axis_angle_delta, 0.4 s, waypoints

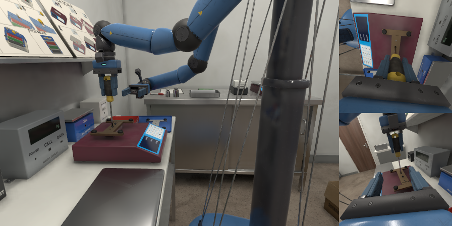R 473 -252 211, 40 91 -6, 91 -40 0, 70. L 557 -99 240, 0 0 -100, 94 -34 0, 32. Base. Camera 463 740 363, -16 -96 -25, -99 17 -1

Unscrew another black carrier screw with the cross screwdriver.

right position: 0.0 0.0 0.0
left position: -0.1 -0.1 -0.2; rotation: 0.00 0.00 1.00 49.5; gripper: 0.0
base: 0.0 0.0 0.0
